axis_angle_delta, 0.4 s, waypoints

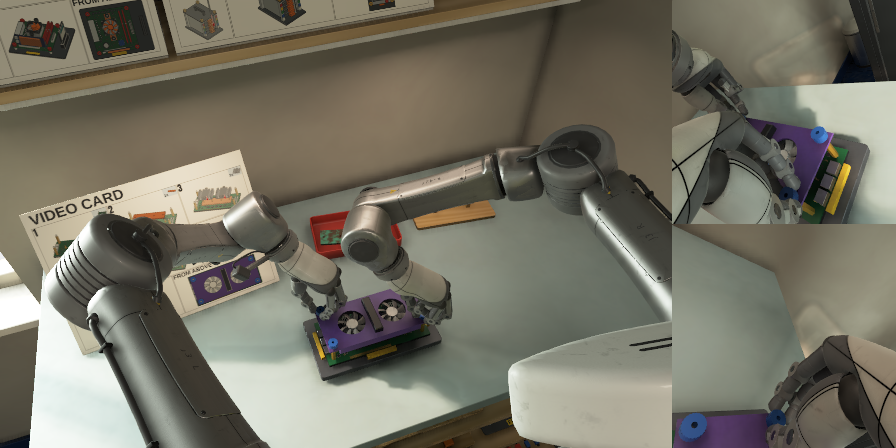R 528 -84 905, 0 -1 -100, -56 -83 1, 9, tips 17 38 134, 26 66 136, 6 62 134, -11 47 60. L 604 101 905, 1 -1 -100, 57 82 0, 8, tips 17 -39 134, 26 -63 135, 6 -65 134, -11 -46 60. Base. Camera 33 223 1734, 67 -19 -72, -31 -95 -3

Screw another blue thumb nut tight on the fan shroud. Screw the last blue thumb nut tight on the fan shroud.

right position: 0.1 -0.3 0.0; rotation: 0.02 0.00 -1.00 21.5; gripper: 1.1; thumb: 0.0 0.0 0.0; index: 0.0 0.3 0.0; middle: 0.0 0.1 0.1; ring: 0.0 -0.1 0.0
left position: 0.0 -0.2 0.1; rotation: 0.04 0.02 -1.00 21.1; gripper: 1.2; thumb: 0.0 0.2 0.0; index: 0.0 -0.2 0.0; middle: 0.0 -0.2 0.0; ring: 0.0 0.1 0.0
base: 0.0 0.0 0.0
